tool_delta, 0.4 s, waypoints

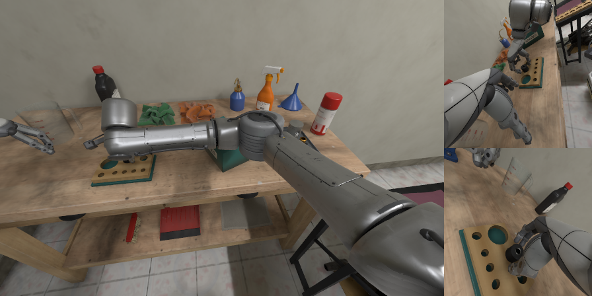R -331 438 446, 0 100 3, -68 -2 73, 49, tips 13 18 134, 26 83 135, 7 83 135, -11 44 68. L -533 343 331, 0 100 1, -73 1 -68, 104, tips 9 10 133, 25 -112 135, 6 -113 135, -11 -113 131. Base. Head -8 42. Camera 646, 0 67 74, 100 0 0

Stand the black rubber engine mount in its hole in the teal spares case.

R500502499500500500498t500501501i500500500m500499500r500500503 L500500500t500500500m500500500 B500500500
